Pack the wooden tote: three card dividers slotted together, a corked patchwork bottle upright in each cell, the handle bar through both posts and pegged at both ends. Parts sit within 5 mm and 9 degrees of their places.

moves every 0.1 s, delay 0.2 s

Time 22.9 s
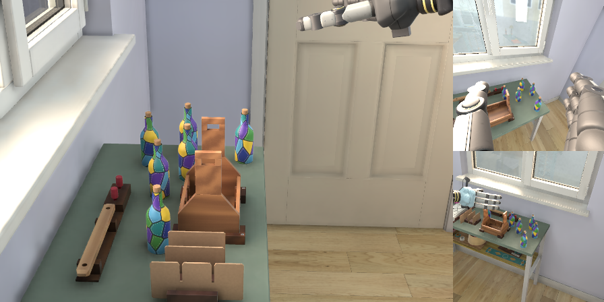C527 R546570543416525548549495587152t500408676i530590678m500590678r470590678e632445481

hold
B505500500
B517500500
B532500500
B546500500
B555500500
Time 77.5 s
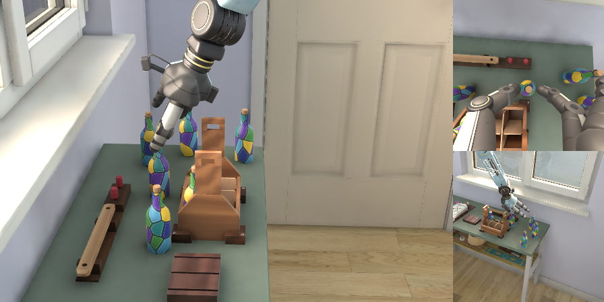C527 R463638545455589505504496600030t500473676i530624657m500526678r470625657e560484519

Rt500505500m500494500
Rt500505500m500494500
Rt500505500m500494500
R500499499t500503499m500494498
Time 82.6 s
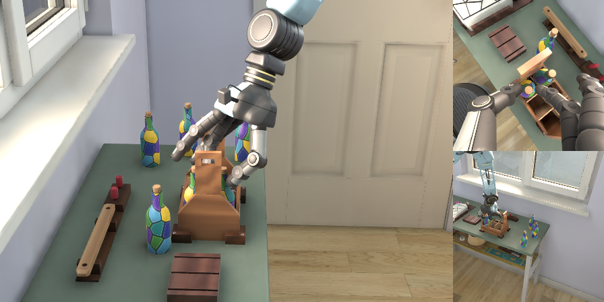C527 R497641510466588468425496566027t500474676i530605672m500524678r470603672e583483544

R501475499501501499500i500506495r500506494
R503473498i500505496r500505496
R502468496500502500500r500503497
R500461493500504500500i500505496r500503497
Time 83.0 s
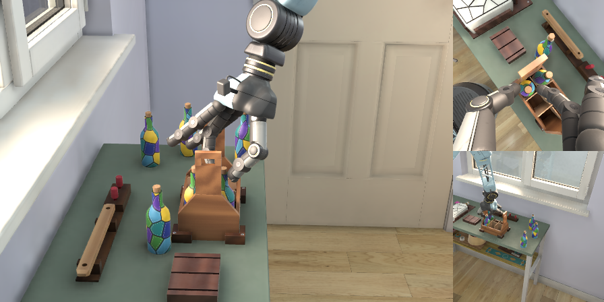C527 R498635510467589469426496567031t500472676i530616664m500526678r470618663e584478540

R491463489500506500500i500505495r500505496
R478473485500507500500i500504496r500503497
R463491483499507499500i500504496
R455506482499506499500i500503497r500505496
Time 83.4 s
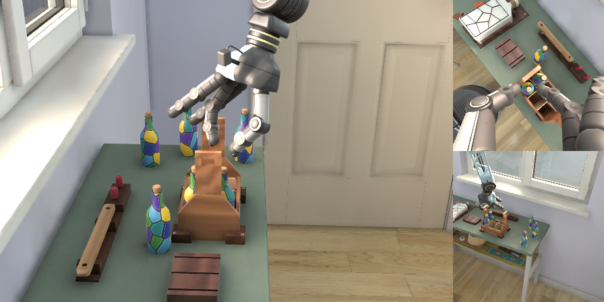C527 R497621508465589471429495571031t500472676i530621660m500526678r470618663e590466530

R452519480500505500500r500507494
R454527481501504500500
R462528484i500503497r500505496
R471525488500502501500i500503497
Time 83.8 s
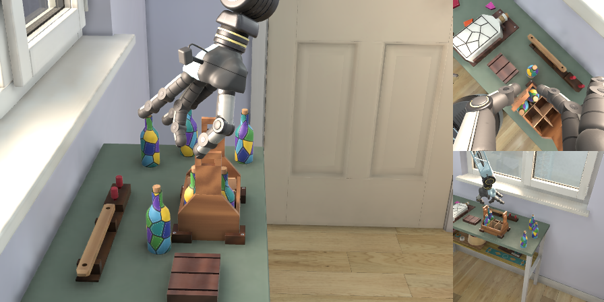C527 R480621500464589473436497577031t500472676i530620662m500526678r470620661e577469521

R483516493i500503497
R494507497i500507494
hold
R501500500i500508493
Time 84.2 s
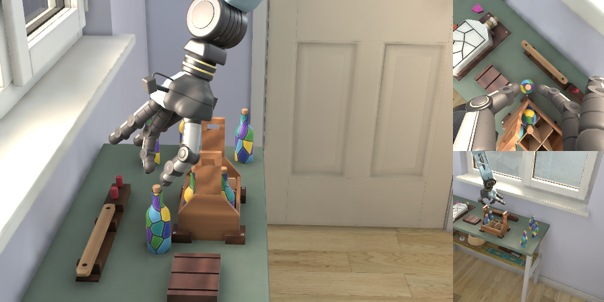C527 R468631495463589474438497578031t500472676i530617663m500526678r470624657e564478518

Ri500503497
R500505500
R501511501
R500518501
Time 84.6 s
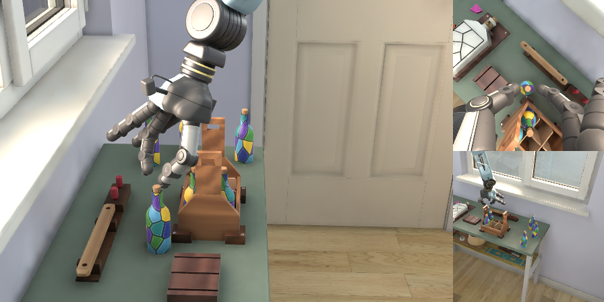C527 R467632495462589474438497579031t500472676i530625657m500526678r470625657e564479518

R500520501m500499500
R500520499t500503500m500496500
R500516499t500504500m500495500
R500511500t500504500m500495500
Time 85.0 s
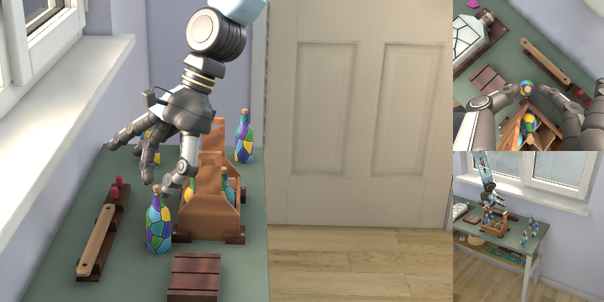C527 R467638495462589474438497578031t500472676i530625657m500526678r470625657e562483521

Rt500504500m500495500
Rt500504500m500495500
Rt500504500m500495500
Rt500504500m500495500
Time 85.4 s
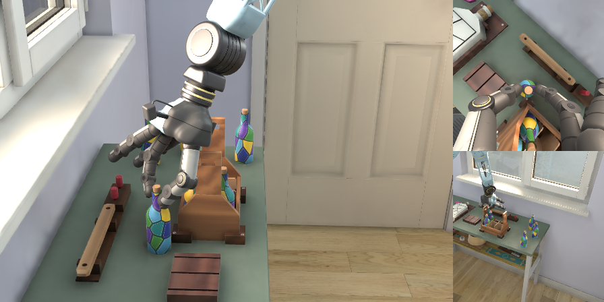C527 R467643495462589474438497578021t500476676i530625657m500520678r470625657e560487523

Rt500501500m500498499
Rt500508497i500496504m500486494r500497503
Rt500515493i500493506m500475488r500493506
R500495500t500520491i500493506m500470484r500493506
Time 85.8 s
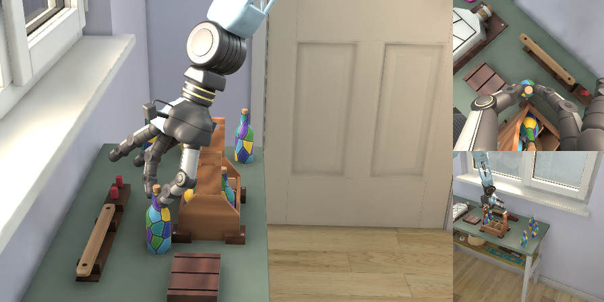C527 R467642495462589474438496579015t500479676i530625657m500517679r470625657e560487523

R500486500i500492506m500471485r500492506
R499480502i500492506m500470485r500492506
R498479506i500492506r500492506
R497476516i500492505r500492505
